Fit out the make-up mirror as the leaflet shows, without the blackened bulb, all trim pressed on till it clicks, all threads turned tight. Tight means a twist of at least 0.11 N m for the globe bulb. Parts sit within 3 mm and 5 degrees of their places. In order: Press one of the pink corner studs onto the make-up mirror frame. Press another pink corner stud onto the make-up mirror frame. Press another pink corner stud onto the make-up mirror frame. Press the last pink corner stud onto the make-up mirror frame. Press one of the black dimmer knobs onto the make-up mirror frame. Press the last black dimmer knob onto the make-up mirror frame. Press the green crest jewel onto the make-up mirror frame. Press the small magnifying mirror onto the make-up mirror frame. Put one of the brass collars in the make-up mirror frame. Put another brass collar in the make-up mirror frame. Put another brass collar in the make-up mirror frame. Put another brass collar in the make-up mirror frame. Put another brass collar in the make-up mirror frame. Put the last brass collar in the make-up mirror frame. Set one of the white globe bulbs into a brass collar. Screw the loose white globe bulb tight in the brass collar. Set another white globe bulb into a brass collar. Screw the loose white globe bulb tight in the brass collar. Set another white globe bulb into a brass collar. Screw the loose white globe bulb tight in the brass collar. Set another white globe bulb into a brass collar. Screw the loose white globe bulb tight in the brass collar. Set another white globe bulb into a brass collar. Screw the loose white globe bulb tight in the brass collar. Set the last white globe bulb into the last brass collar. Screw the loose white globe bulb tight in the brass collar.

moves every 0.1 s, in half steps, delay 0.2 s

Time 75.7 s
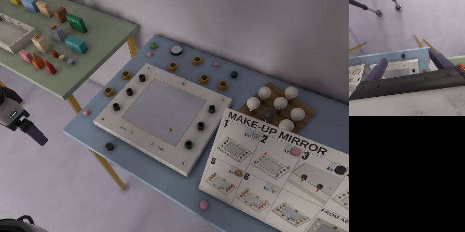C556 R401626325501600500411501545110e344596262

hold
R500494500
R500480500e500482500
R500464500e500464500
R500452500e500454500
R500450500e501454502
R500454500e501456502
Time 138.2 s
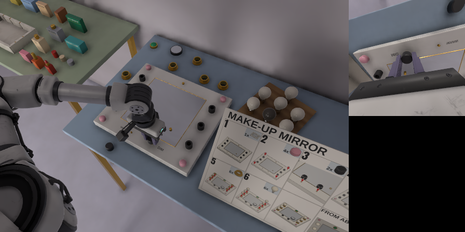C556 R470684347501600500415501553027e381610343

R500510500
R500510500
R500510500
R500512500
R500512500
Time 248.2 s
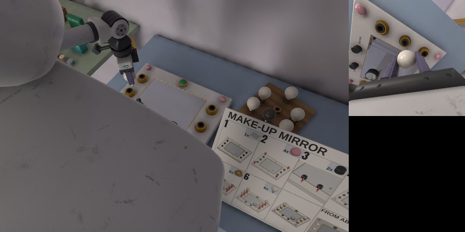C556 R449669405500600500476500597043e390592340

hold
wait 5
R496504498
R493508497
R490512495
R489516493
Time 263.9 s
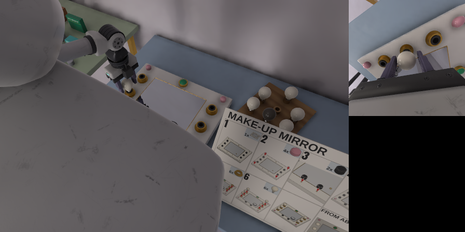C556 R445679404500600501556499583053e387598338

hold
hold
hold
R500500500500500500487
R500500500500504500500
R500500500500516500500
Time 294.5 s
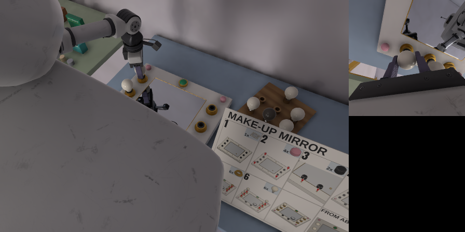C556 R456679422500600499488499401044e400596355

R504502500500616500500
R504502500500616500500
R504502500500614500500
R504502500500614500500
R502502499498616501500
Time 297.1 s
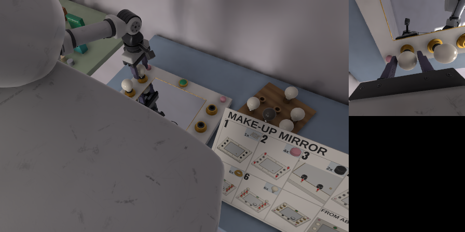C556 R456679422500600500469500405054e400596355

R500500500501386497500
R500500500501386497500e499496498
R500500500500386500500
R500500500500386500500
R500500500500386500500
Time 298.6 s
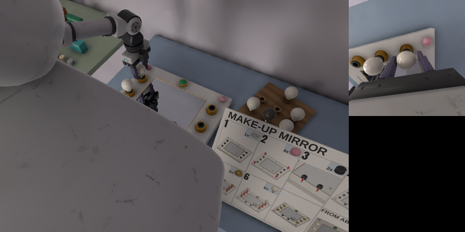C556 R456679422500600500542500591054e403588356

hold
hold
R500500500500502500487
R500500500500504500500
R500500500501514502500
R500500500501530502500
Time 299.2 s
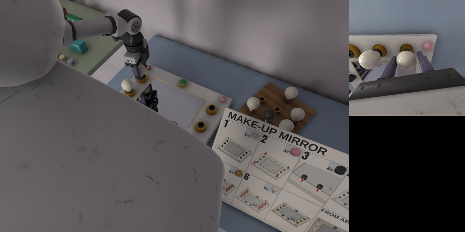C556 R456679422500600500533500594054e404588356

R501500502500552500500
R501500502500572500500
R501500502500594500496
R501500502500608500500
R502500503500614500500
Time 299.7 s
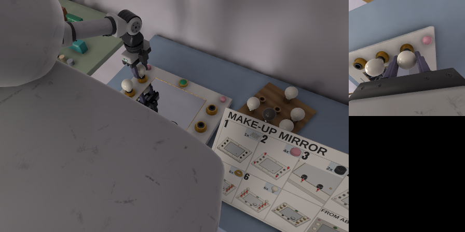C556 R456679421500600500570500571044e403589356

R502500503500616500500
R502500503500616500500
R502500503501616502500
R502500503501614502500
R502500503500614500500
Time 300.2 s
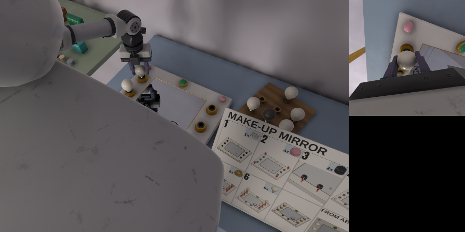C556 R456679421500600500597500477043e401593355

R502500503500616500500
R502500503502616499500
R504500502502616499500
R504500502500616500500
R504500502500616500500
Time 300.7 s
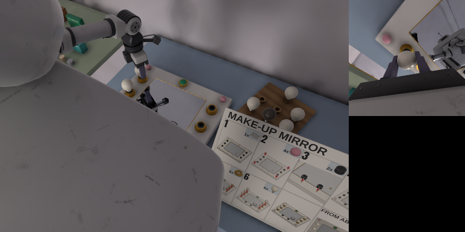C556 R456680421500600499529499404043e400596355

R504500502500616500500
R504500502500616500500
R503500501500616500500
R503500501500614500500
R503500501500614500500
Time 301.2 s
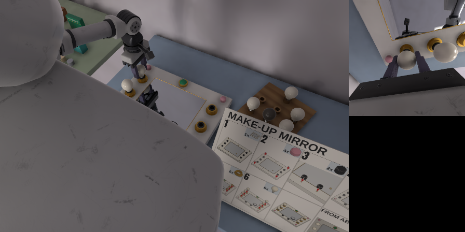C556 R456680422500600499432500427043e400598355

R503500501500616500500
R503500501501614502500
R503500501501600502500
R502500499501582502500
R500500500501548502500
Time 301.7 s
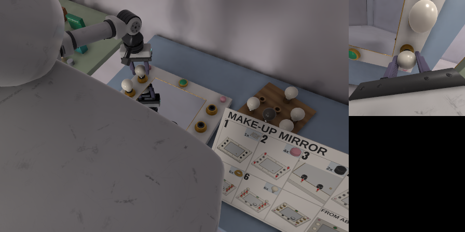C556 R456680422500600500402500521043e400600355

R500500500501518502500
hold
hold
R500500500500498500510
R500500500500496500500
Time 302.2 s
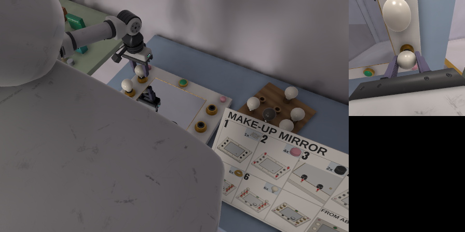C556 R456680422500600500413500548043e399600355

R500500500501486502500
R500500500501470502500
R500500500500448500500
R500500500500428500500e501504502
R500500500500408500500
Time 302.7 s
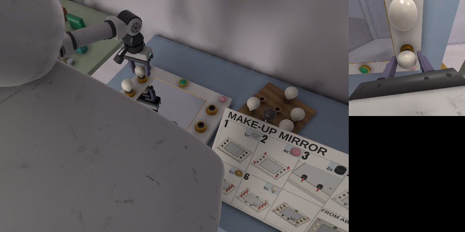C556 R456680422500600500404500528053e400599355

R500500500499394498500
R500500500499386498500
R500500500500386500500
R500500500500386500500
R500500500502386499500
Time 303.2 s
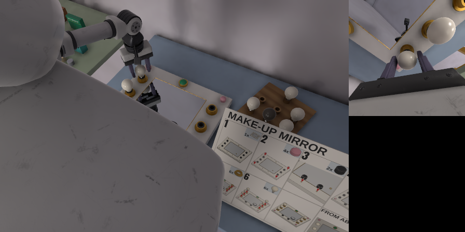C556 R456680422500600499415500447053e400599355

R500500500502386499500
R500500500500386500500
R500500500499386498500
R500500500502386499500
R500500500502386499500
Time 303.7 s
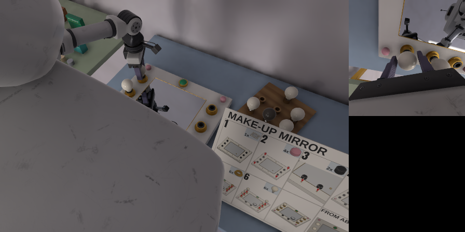C556 R456680422500600499513499401053e401596356

R500500500500386500500
R500500500499386498500
R500500500502386499500e499498498
R500500500502386499500
R500500500500386500500
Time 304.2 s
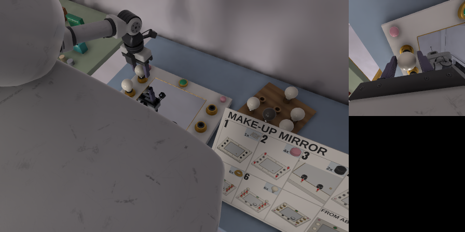C556 R456680422500600500588500452053e401594356

R500500500499386498500
R500500500499386498500
R500500500500386500500
R500498500500390500500
R502500499500418500500
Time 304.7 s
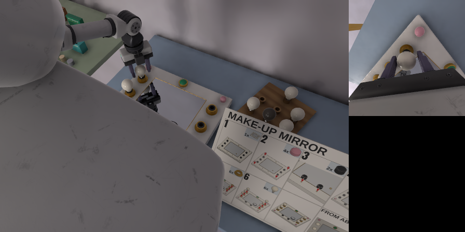C556 R456680422500600500586500552053e402592356

R500500500500448500500
R500500500500476500500
hold
R500500500
hold
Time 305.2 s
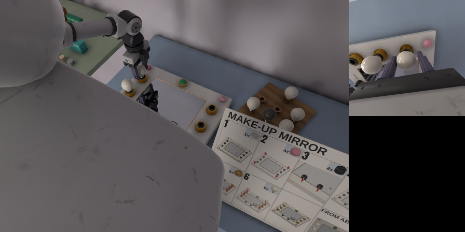C556 R456680422500600500547500588053e403589356

R500500500500500500487
hold
R500500500500504500500
R500500500500516500500
R500500500500530500500
R501500502502552499500
R501500502502572499500
R502500503500592500496
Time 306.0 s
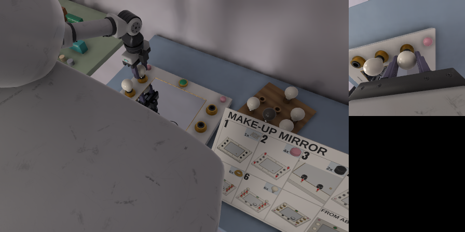C556 R456680421500600500560500580044e403590356

R502500503500608500500
R502500503500614500500
R502500503501614502500
R502500503503614501500
R502500503500616500500
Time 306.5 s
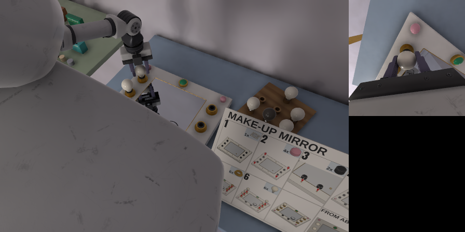C556 R456680421500600499600500503044e401593356

R502500503500616500500
R502500503500614500500
R502500503502614499500
R504500502500616500500
R504500502500616500500
